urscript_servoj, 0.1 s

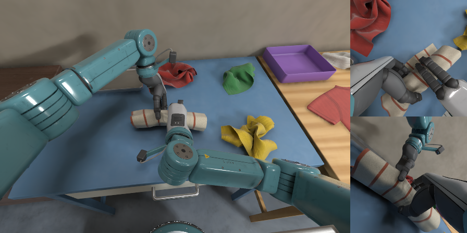R joints 42 14 -73 119 -34 -102 72, 482 -42 821, 49 -9 -87, 85 -15 50, 40, tips 15 18 125, 21 73 125, 4 73 125. L joints 83 0 -70 47 82 -101 37, 495 8 828, -84 0 -55, -54 20 82, 47, tips 17 -8 124, 21 -70 125, 4 -69 126. Torso joints 218. Base. Head -6 54. Camera 179 -7 1261, 58 -6 -81, -10 -99 0
servoj([0.7352, 0.2515, -1.2694, 2.0758, -0.5920, -1.7779, 1.2599]) # right
rq_move(149) # right
set_thumb([0.015, 0.018, 0.125]) # right
set_index([0.021, 0.073, 0.125]) # right
set_middle([0.004, 0.073, 0.125]) # right
servoj([1.4511, 0.0029, -1.2198, 0.8182, 1.4280, -1.7611, 0.6472]) # left
rq_move(131) # left
set_thumb([0.017, -0.008, 0.124]) # left
set_index([0.021, -0.070, 0.125]) # left
set_middle([0.004, -0.069, 0.126]) # left
set_torso([0.218])
set_base([0.000, 0.000, 0.0000])
set_head([-0.1005, 0.9485])

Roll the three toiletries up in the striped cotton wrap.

rq_move(172) # right
set_thumb([0.015, 0.023, 0.125]) # right
set_index([0.021, 0.068, 0.125]) # right
set_middle([0.004, 0.068, 0.125]) # right
rq_move(170) # left
set_thumb([0.016, -0.020, 0.124]) # left
set_index([0.021, -0.065, 0.124]) # left
set_middle([0.004, -0.061, 0.124]) # left
set_base([0.000, 0.000, 0.0001])
